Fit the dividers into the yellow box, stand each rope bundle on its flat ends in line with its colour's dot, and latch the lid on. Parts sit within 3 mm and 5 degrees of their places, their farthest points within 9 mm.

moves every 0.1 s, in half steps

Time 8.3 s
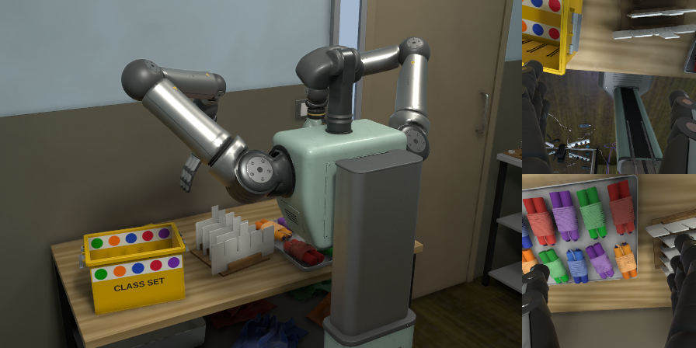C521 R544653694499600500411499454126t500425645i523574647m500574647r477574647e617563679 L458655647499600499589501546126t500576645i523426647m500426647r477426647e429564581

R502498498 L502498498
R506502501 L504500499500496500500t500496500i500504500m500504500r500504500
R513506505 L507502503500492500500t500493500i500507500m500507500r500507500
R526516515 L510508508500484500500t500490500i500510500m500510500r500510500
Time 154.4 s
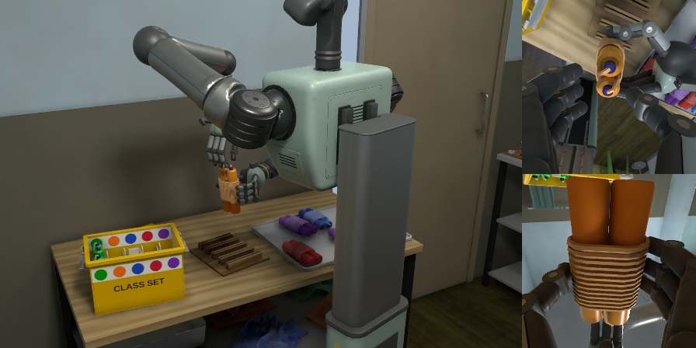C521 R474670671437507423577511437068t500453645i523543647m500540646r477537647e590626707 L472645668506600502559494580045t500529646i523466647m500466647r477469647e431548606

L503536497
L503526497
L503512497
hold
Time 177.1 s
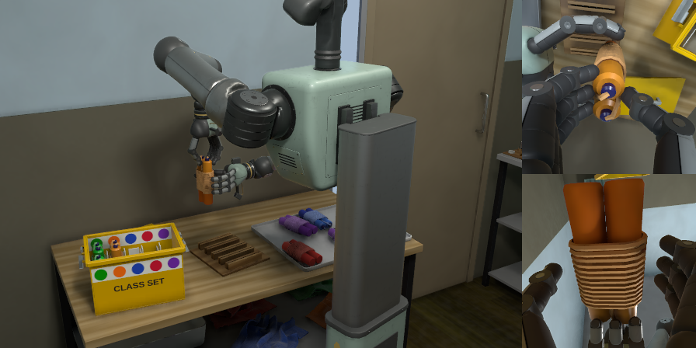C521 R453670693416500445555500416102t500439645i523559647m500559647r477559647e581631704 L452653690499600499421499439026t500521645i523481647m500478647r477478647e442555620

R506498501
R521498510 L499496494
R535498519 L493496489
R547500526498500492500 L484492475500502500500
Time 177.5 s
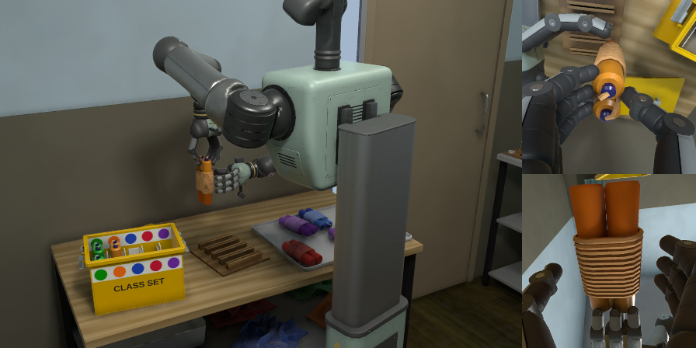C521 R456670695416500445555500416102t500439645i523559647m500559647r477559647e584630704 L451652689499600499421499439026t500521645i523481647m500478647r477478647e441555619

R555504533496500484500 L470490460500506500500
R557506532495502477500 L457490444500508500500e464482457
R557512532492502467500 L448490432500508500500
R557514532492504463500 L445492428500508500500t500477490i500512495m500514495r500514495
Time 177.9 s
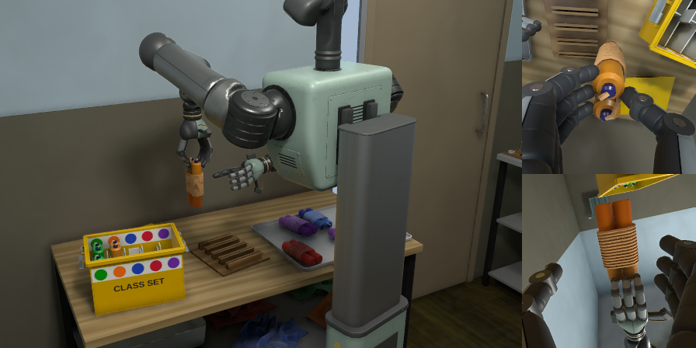C521 R469673704417512446552487416102t500439645i523559647m500559647r477559647e593624707 L443651679499600499418499443026t500521645i523481647m500478647r477478647e433552609

R557514534492506463500 L445494428500508500500t500474488i500514495m500516495r500515495
R555516533492506465500 L445498430500508500500t500472486i500515494m500517494r500517494
R555518533494506464500 L446498432500508500500e466492442
R557518534494508462500 L445498430500508500500e470490441
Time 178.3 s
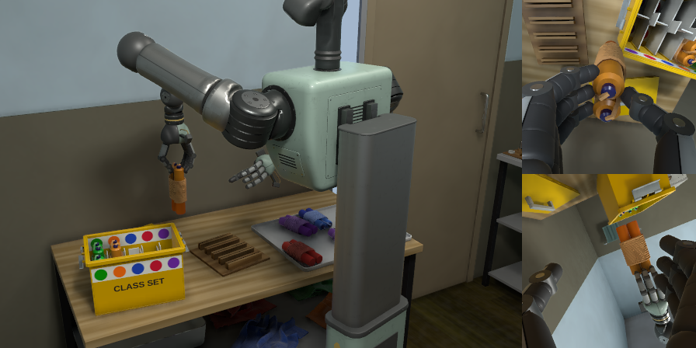C521 R482677712420532449542468415102t500439645i523559647m500559647r477559647e600616710 L430651664499600500415499448026t500521645i523481646m500478647r477478647e423549595

R554516531494510462500 L447498430500508500500e472494441
R554518531494510462500 L445500428500510500500e472500439
R554518531494512464500 L445502430500510500500
R555518535494514464500 L443502429500508500500e471518437
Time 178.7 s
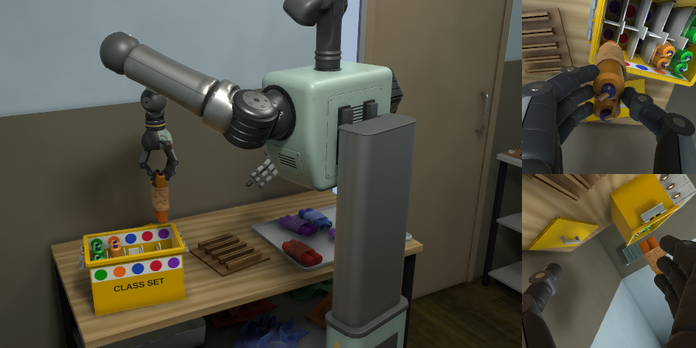C521 R494682720427550453524454414102t500439645i523559647m500559647r477559647e604610711 L419651649499600500411499454026t500521645i523481646m500478647r477478647e417549580

R554520531496514466500 L445500430500508500500e474520438
R552518531496516466500 L445502430498508500500
R555520533496518466500 L445502430498508500500
R554520531498518466500 L448504432500508500500
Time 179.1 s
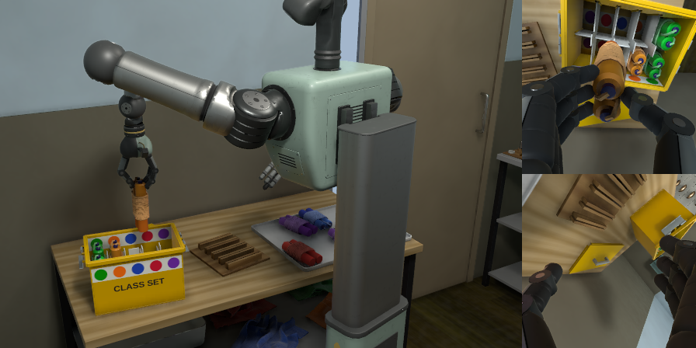C521 R506687727437566460500448415102t500439645i523559647m500559647r477559647e606606712 L407652634500600499408499460026t500521645i523481646m500478647r477478647e412552566

R555522533498518466500 L447506430500508500500
R555520533499520467500 L447508430500508502500e490524445
R552522531501520469500 L450510435500508502500e490528449
R552522531503522469500 L462512449500506500500e494520464
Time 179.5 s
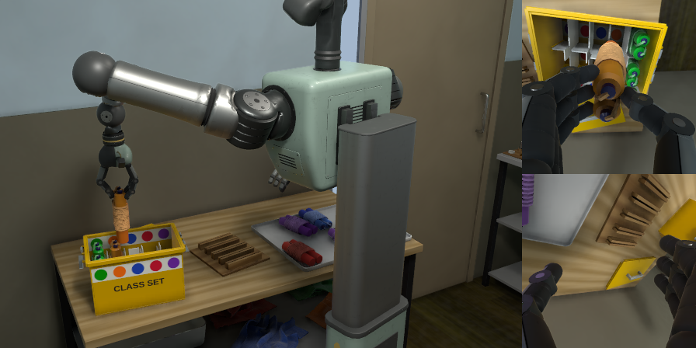C521 R518692735449580468475450417102t500439645i523559647m500559647r477559647e607603713 L395654620500600500406500466026t500521645i523481646m500478647r477478647e410556552

R552522531503524469500 L473510463500504500500e498510480
R554524531503524469500 L485504481
R552524531504524470500
R553526533504524472500
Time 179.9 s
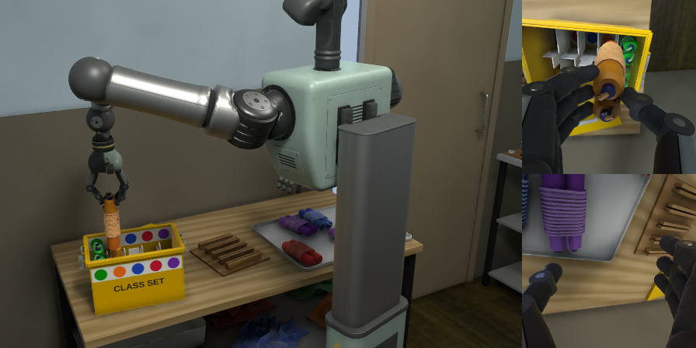C521 R529698743464591477449461423102t500439645i523559647m500559647r477559647e606602713 L391656615500600500405500468026t500521645i523481646m500478647r477478647e409558548

R552526531506524472500
R554526529508526472500
R549526528508526474500 L502498498500502500500
R552530529511528475500
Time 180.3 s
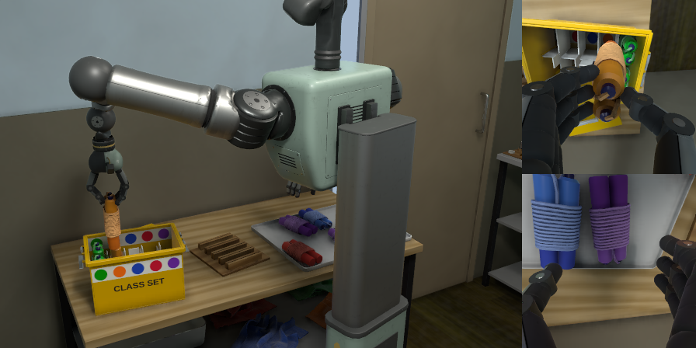C521 R541705750480597487428477434102t500439645i523559647m500559647r477559647e605603713 L391656616500600500405500468026t500521645i523481646m500478647r477478647e409558549

R547532528511526475500
R543534525511526477500
R538534522512524479500 L502498498
R528528514509518484500
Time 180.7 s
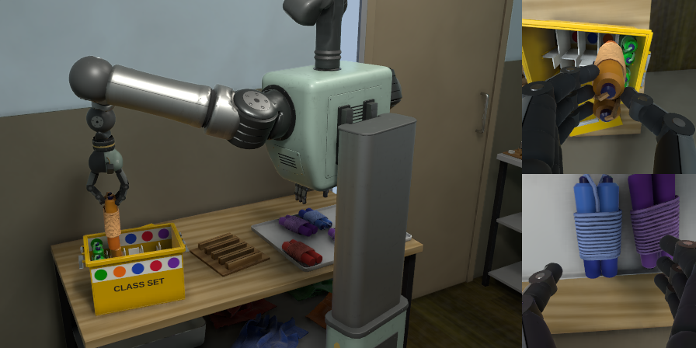C521 R551713756496600497414495449102t500439645i523559647m500559647r477559647e602606713 L391656616500600500405500468026t500521645i523481646m500478647r477478647e409558549

R516516507506510490500
R509506502
hold
hold
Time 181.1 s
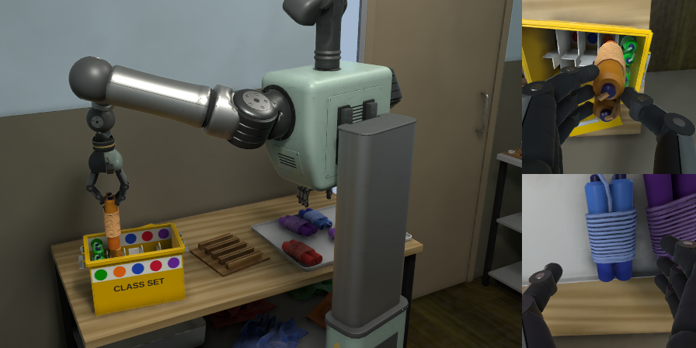C521 R553715758500600500412500453102t500439645i523559647m500559647r477559647e600607713 L391656615500600500405500468026t500521645i523481646m500478647r477478647e409558549

hold
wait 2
R500498500 L504498499
hold
hold
